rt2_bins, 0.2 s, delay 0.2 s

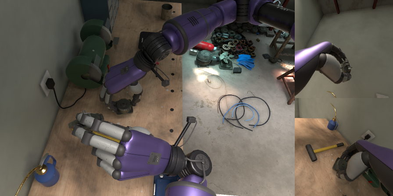R 720 -439 93, 0 0 -100, 96 29 0, 66, tips 26 33 218, 42 125 220, 11 125 219, -18 75 98, -39 73 89. L 756 -164 389, 92 -38 -12, -31 -49 -81, 70, tips 25 -32 218, 42 -130 219, 10 -126 219, -18 -75 98, -39 -73 89. Camera 588 148 981, 2 -58 -81, -100 -8 3

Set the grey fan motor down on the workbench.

0 129 128 115 128 128 128 177 128 128 128 128 128 128 128 128 128 128 128 128 128 128 128 128 128 128 128 128 128 171 128 128 128 128 128 128 128 128 128 128 128 128 128 128 128
